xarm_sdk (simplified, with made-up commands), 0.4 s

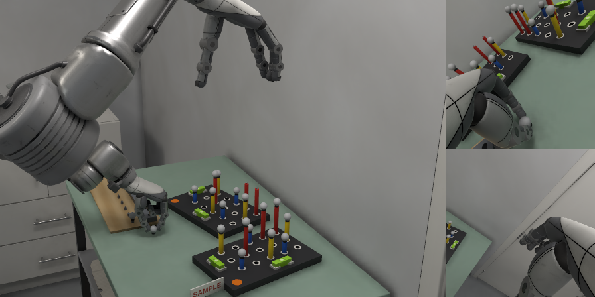R 538 -427 564, 0 0 -100, 100 0 0, 104, tips 9 -10 133, 25 112 135, 7 113 135, -11 113 131. L 536 87 33, 1 0 -100, -99 13 -1, 4, tips 16 -36 134, 17 -65 135, 7 -47 76, -11 -43 68. Base. Camera 148 -1282 792, 37 86 -36, 92 -40 0
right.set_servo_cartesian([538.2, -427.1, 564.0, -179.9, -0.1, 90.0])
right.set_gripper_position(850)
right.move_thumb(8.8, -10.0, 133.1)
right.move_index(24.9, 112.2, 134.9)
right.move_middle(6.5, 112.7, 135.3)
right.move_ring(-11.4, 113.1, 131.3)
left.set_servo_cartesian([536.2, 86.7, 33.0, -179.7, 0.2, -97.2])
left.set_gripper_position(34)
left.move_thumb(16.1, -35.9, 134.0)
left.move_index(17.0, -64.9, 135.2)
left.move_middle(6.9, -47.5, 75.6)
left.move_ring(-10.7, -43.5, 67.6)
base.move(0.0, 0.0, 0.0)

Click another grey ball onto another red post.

right.set_servo_cartesian([538.2, -427.0, 564.0, -179.9, 0.0, 90.0])
left.set_servo_cartesian([598.4, 90.1, 92.2, -179.8, 0.2, -97.2])
left.set_gripper_position(0)
left.move_thumb(16.9, -48.6, 130.4)
left.move_index(18.7, -53.7, 131.7)
left.move_middle(6.9, -47.5, 70.8)
left.move_ring(-10.7, -44.5, 63.5)
